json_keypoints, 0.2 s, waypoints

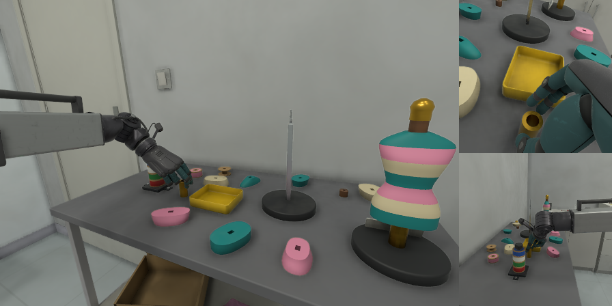R 761 36 851, 42 -3 -91, -8 -100 0, 35, tips 15 22 122, 24 73 123, 6 72 123, -9 31 78, -19 33 70. Base. Camera 337 -430 1094, 80 54 -25, 55 -83 -4
{"arm": {"points": [710.7, 40.2, 959.3, 763.6, 63.8, 850.6, 759.2, 9.0, 850.5], "thumb": [15.3, 22.3, 121.8], "index": [23.6, 72.7, 122.9], "middle": [6.0, 71.8, 123.0], "ring": [-8.7, 31.1, 78.3], "little": [-18.6, 32.7, 70.3]}, "base": [0.0, 0.0, 0.000]}

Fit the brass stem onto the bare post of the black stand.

{"arm": {"points": [711.6, 40.0, 948.6, 763.3, 58.9, 839.6, 759.6, 13.3, 839.5], "thumb": [15.3, 26.8, 121.8], "index": [23.6, 68.3, 122.9], "middle": [6.0, 66.7, 123.0], "ring": [-8.8, 31.3, 77.0], "little": [-17.6, 32.1, 70.7]}}
